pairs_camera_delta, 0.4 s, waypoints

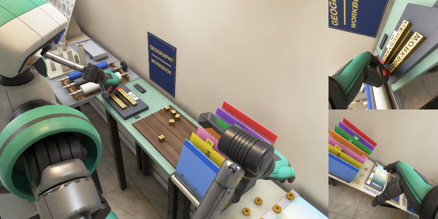R 198 162 574, 0 77 64, 82 -37 44, 96, tips 15 -12 123, 21 106 124, 4 106 125, -13 107 122, -28 104 102. L -264 -93 1262, -32 41 86, -80 37 -47, 7, tips 15 -32 124, 15 -62 125, 7 -45 62, -10 -42 56, -22 -42 51. Base. Camera 1585, 0 -77 -64

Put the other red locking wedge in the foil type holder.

R: position x=+0 y=+0 z=+0 | L: position x=+2 y=+6 z=+2 rotation rx=-0.1 ry=+0.4 rz=-0.1 grip=-7 thumb thumb_x=+1 thumb_y=-11 thumb_z=-3 index index_x=+1 index_y=+11 index_z=-3 middle middle_x=+0 middle_y=+0 middle_z=+0 ring ring_x=+1 ring_y=+1 ring_z=+1 little little_x=+0 little_y=+0 little_z=+0 | base forward=+0 left=+0 turn_left=+0.0
